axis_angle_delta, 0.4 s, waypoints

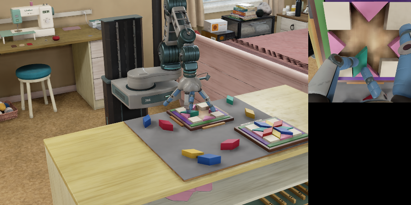R 396 95 55, 0 0 -100, 71 -71 0, 14, tips 0 -16 158, 111 0 148, 0 17 158, -117 0 145. Base. Camera 1927 -815 825, -83 40 -38, 44 90 -3

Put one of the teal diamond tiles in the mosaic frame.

position: -0.1 -0.1 0.0; gripper: 1.7; thumb: 0.0 -0.3 -0.1; index: 1.1 0.0 -0.8; middle: 0.0 0.2 0.0; ring: -0.6 0.0 -0.5
base: 0.0 0.0 0.0
